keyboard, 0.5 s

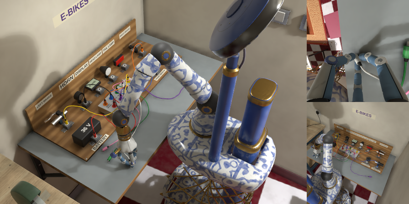R -122 1366 925, 12 96 -25, -42 28 87, 10, tips 0 -15 145, 10 6 145, -11 6 145. Base. Camera 1387, -1 72 69, 100 1 0

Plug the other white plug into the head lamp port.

> r7 x10
